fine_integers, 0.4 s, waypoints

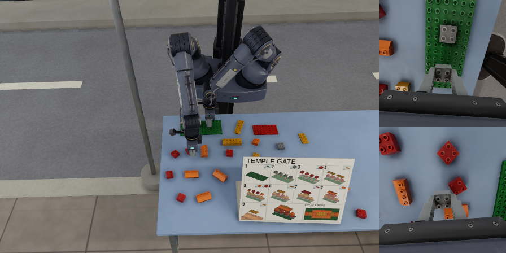R 520 -123 55, 0 0 -100, -99 -16 0, 31. L 324 -61 56, 1 1 -100, -99 -16 -1, 30. Base. Camera 1295 -2 1185, -63 -10 -77, -14 99 -2
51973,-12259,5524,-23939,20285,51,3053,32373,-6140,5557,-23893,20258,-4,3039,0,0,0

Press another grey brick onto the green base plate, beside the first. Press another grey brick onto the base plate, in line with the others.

51976,-12250,5521,-23944,20288,44,0,32158,-7363,5500,-23918,20290,-60,0,-1,0,0
